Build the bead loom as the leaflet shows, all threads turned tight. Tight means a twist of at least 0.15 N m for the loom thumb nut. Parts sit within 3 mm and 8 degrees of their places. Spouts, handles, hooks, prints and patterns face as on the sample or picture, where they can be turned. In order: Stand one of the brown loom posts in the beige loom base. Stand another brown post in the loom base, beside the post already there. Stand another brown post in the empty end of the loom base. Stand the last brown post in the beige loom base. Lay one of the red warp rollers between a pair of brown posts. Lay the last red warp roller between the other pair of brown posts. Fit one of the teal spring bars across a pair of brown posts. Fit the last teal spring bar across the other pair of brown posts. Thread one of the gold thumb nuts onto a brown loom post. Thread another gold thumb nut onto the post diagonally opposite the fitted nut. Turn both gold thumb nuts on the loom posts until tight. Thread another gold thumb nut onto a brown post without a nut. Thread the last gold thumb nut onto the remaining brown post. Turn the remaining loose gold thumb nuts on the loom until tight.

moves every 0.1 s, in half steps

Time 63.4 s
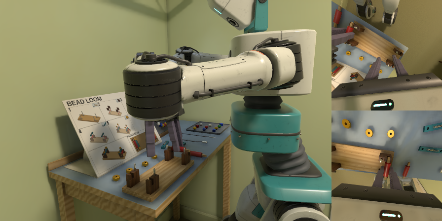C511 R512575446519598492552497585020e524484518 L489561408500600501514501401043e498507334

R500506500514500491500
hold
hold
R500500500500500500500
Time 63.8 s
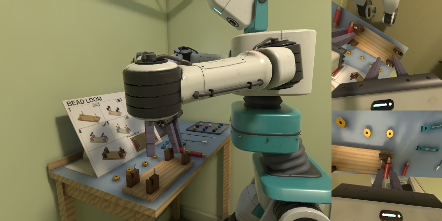C511 R512576446523597498552490585020e522485514 L489562408500600501514501401043e498507334

hold
R500506500503500497500
R500512500505500496500
R502512499
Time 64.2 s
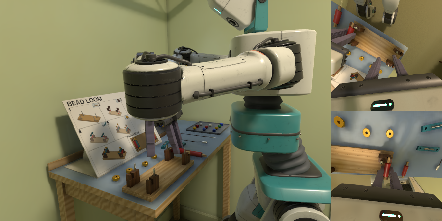C511 R512577446524597499552488585020e521486512 L489562408500600501514501401043e498507334

R500510500
hold
R500502500
hold
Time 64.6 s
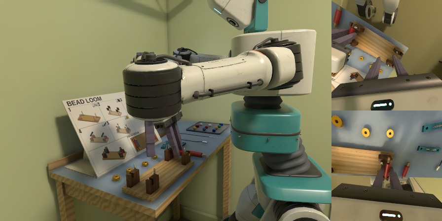C511 R512579446525597500552487585020e521486512 L489562408500600501514501401043e498507334

hold
R500500500500500500524
hold
hold
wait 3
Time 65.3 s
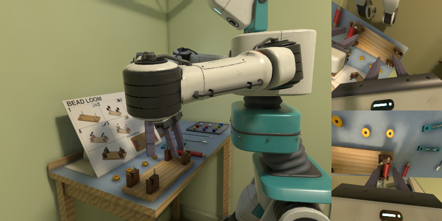C511 R512579446525597500552487585044e521486512 L489562408500600501514501401043e498507334

R497492500
R494476499
R495460504500498500500
R495450509498494501500
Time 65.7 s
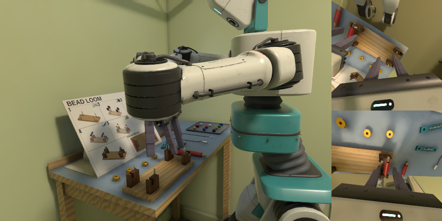C511 R512574447525597500551487585044e522484512 L489562408500600501514501401043e498507334

R497450525497486503500 L509500511500504500500
R501458546494476505500 L521502529500510500500
R503472570492464506500e534478568 L535504549498516501500
R505484589491454508500 L546506566498522501500
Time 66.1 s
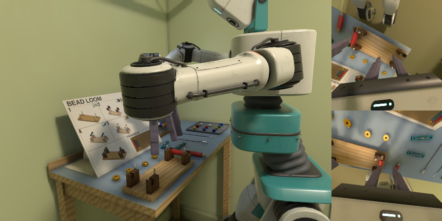C511 R512565456521598500536492593044e527479523 L493562413500600500507500400043e496507339

R508492599492450509500 L552506574500526500500
R508494602492448509500 L557506577502526499500e473498584
R508496602492446509500 L559506579500526500500e475498587
R509496603493444511500 L557506580500528500500
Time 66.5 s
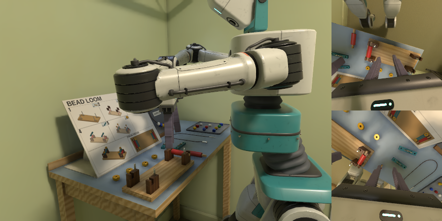C511 R513563478513599500497501600044e540479542 L505563430499600500487500401043e489508358

R507496605495444509500 L557506580502528499500
R506496603496446508500 L557506580502528499500
R506494600498446510500 L556512578500526500500
R507494597498446510500 L553520575500524500500
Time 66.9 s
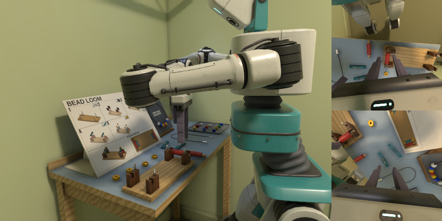C511 R515562501505600500457503590044e560483558 L518565447500600499467499406043e488509380

R506496587499452508500 L550532568502524499500
R504496572501462507500e564510525 L542546559502522499500
R502498547501474504500 L535550549502516499500
R501498520501488502500 L527544540502512499500
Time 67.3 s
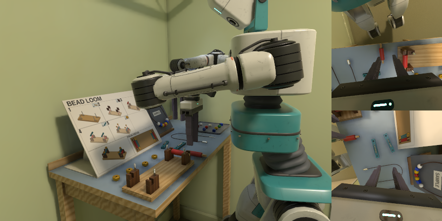C511 R516562516500600499434500575044e574486564 L527573459500600499453499411043e492513395

R501500504 L517532525503508500500
L508516509
hold
L500500500500500500500
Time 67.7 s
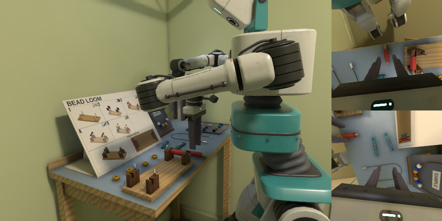C511 R516562517500600500432500573044e575487564 L530579464500600500449500414043e494516398

hold
hold
hold
L499516498
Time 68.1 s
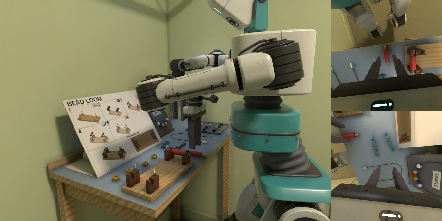C511 R516562517500600500432500574044e575487564 L530579464500600500449500414043e494516398

L502532499
L502538499
L500534500
L500526500
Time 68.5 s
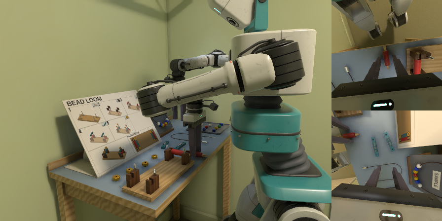C511 R516562517500600500432500574044e575487564 L530587464500600500449500414043e494519398

L500516500
hold
L500502500
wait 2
L500500500500500500460
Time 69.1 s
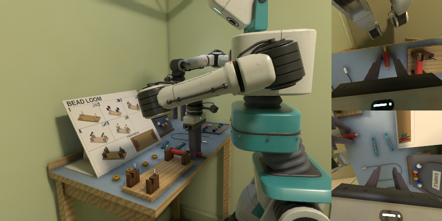C511 R516562517500600500432500574044e575487564 L530588464500600500449500414043e495521397

L500500500500500500460
L500500500500500500460
L500500500500500500465
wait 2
L499498498
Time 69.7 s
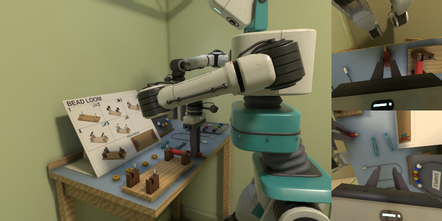C511 R516562517500600500432500574044e575487564 L530588464500600500449500414019e495521397

L497478497
L496456495
L494434489e488460494
L488422482
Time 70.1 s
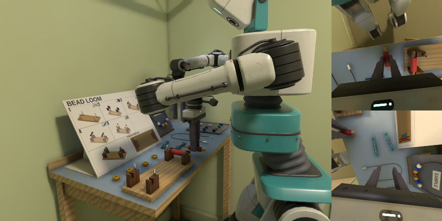C511 R516562517500600500432500574044e575487564 L529579462500600500449500414019e493516396

L479424471
L470436457
L458456441
L449476431
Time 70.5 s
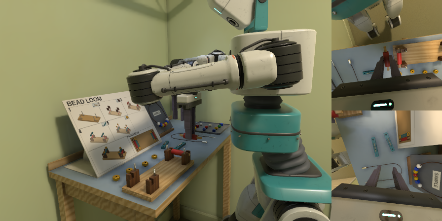C511 R516562517500600500432500574044e575487564 L524566455500600501449501414019e489509386

L444490422
L441498417497502500500
L439502415
L441502414
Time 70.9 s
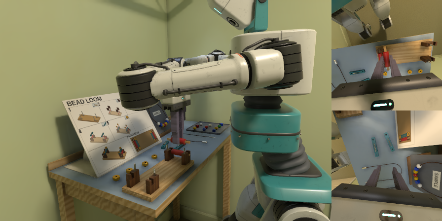C511 R516562517500600500432500574044e575487564 L510564436500600500449500414019e488508364

L441500414
L439500415
L439500415
L439500415
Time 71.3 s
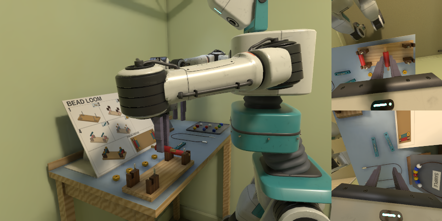C511 R516562517500600500432500574044e575487564 L496564417501600500448500414019e494508343

L441500417e538486423
L443504423
L453510435
L464518449500502500500
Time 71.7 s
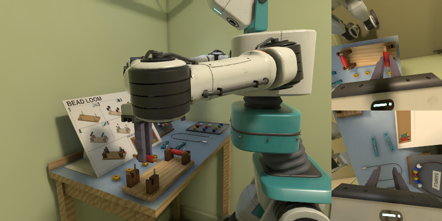C511 R516562517500600500432500574044e575487564 L484565400501600500449500414019e502506328

L478524469
L487530484
L496530495
L499522498
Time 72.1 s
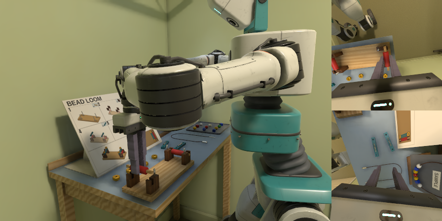C511 R516562517500600500432500574044e575487564 L481571396501600500448500415019e505508325

L501514502
hold
hold
L500500500
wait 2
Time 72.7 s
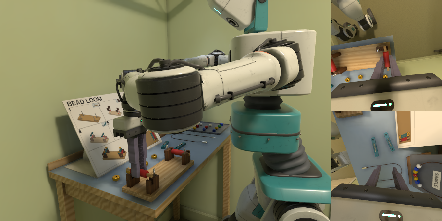C511 R516562517500600500432500574044e575487564 L481573396500600500448500415019e505509325

L500504500
L500510500
L500510500
L501508502
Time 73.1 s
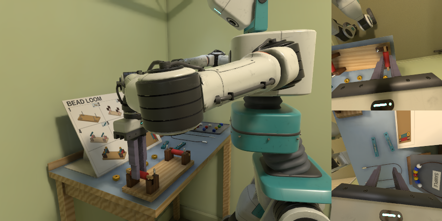C511 R516562517500600500432500574044e575487564 L481575396500600500448500415019e505510325

L504506505
L505506506501500502500
L503506503509500495500
L500508500517500489500
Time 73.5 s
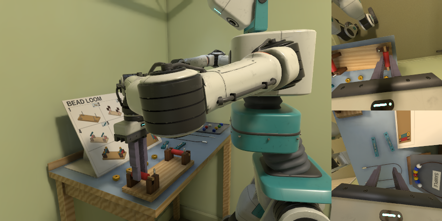C511 R516562517500600500432500574044e575487564 L481576397503600504448505415019e506510324

L500506500514500491500
L499502498506500498500
hold
L500498500
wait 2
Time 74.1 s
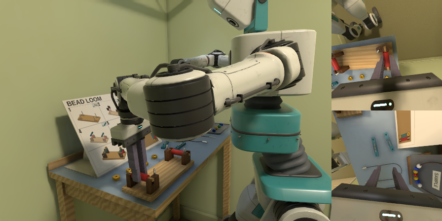C511 R516562517500600500432500574044e575487564 L481577397505599509448510415019e508511322

L500506500502500499500
L499512498505500496500
L499514498
L500510500
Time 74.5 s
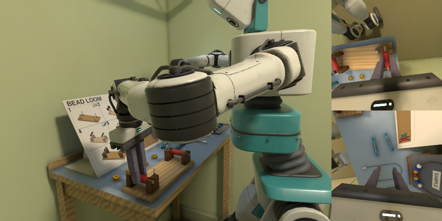C511 R516562517500600500432500574044e575487564 L481579397507599511448513415019e509511321

hold
hold
hold
R500500500500500500491 L500500500500500500524
hold
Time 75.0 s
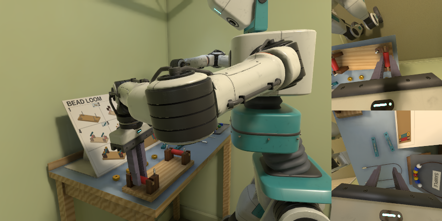C511 R516562517500600500432500574044e575487564 L481579397507599511448513415019e509512321

hold
hold
R497502497500498500500 L499498498
R486514486500486500500 L499482498
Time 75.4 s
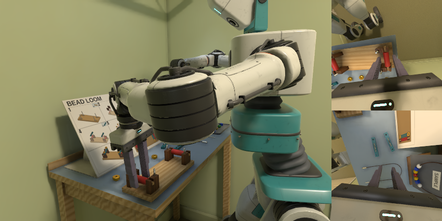C511 R516562517500600500432500573035e574487564 L481579397507599511448513415043e509512321

R471526474500474500500 L499466498
R460538463500464500500 L500452500501508502500
R452544454500456500500 L503446503500518503500
R450548448500450500500e425504465 L507452512498538504500
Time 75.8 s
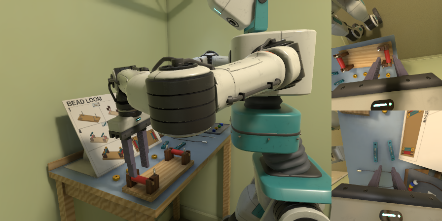C511 R508569509501600500415501553035e562488559 L481569397506599511443512419043e508509321

R450546451501452502500 L511462520496558508500
R456540458500460503500 L516474526496574511500e476486527
R466530468498468501500 L520486531496586511500e476488527
R481516482498482501500 L522490531495590509500
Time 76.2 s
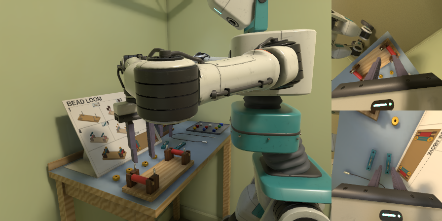C511 R499578500501600500403500524035e548490552 L485563402503600506409505460043e503506327

L520492528495588507500
R500500500 L516492526494574505500
L511494520495556504500
L506498511498532501500
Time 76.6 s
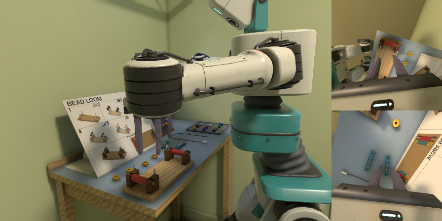C511 R498579499500600500402500522035e548491551 L488562407500600501400500510043e498505334

hold
hold
hold
R500516500
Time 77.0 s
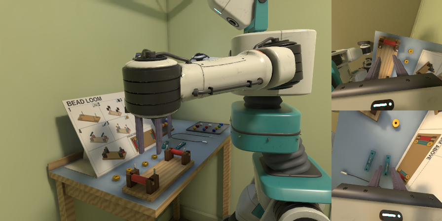C511 R498579499500600500402500522035e548491551 L489562408500600500402500519043e498506334

R499532498
R499538498 L500500500
R499534498
R500526500
